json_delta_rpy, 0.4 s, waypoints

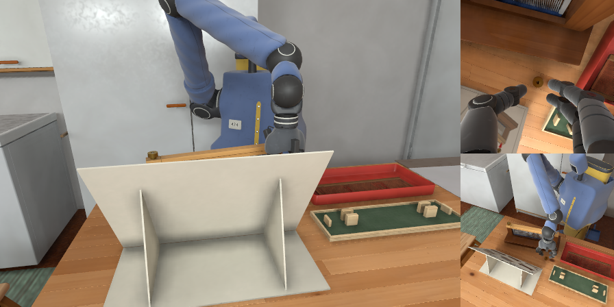R 622 268 929, -1 0 -100, -74 67 0, 38, tips 0 -31 177, 15 30 178, -15 29 179. Base. Camera 1318 403 1283, -87 -36 -33, -37 93 -2

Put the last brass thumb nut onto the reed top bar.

{"arm": {"position": {"x": -0.9, "y": -1.3, "z": -53.8}, "rotation": {"roll": -0.2, "pitch": -0.3, "yaw": -0.5}, "grip": 0.23, "thumb": {"thumb_x": 0.0, "thumb_y": 2.0, "thumb_z": 0.0}, "index": {"index_x": 0.0, "index_y": -1.0, "index_z": 0.0}, "middle": {"middle_x": 0.0, "middle_y": -0.8, "middle_z": -0.1}}}
